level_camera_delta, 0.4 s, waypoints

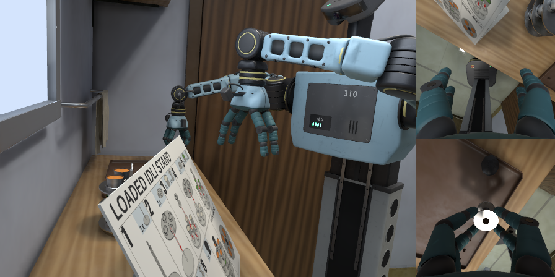R -112 286 1397, 0 100 0, 79 0 61, 26, tips 19 -20 131, 19 22 131, -19 22 131, -19 -21 131. L 98 140 779, 0 100 0, -67 0 74, 112, tips 19 66 131, 19 -66 131, -19 -66 131, -19 66 131. Base. Camera 386, 1 17 99, 100 -7 0

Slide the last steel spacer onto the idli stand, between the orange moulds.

R464463398500465500485t500503499i500494498m500497499r500505499 L499500500500500500500 B500500500
